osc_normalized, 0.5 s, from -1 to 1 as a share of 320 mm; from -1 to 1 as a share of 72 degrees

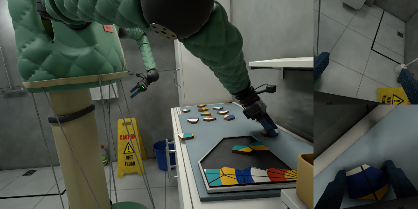R 790 -169 32, 52 -21 -83, -38 -93 0, 61. L 64 433 122, -82 -14 -55, -29 94 20, 110. Camera 515 -878 305, -20 96 -20, 98 18 -11

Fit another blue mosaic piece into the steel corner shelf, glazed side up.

[-0.026, 0.004, 0.104, 0.009, 0.012, -0.075, 0.06, 0.001, 0.000, 0.000, 0.000, 0.000, 0.000, -1.00]
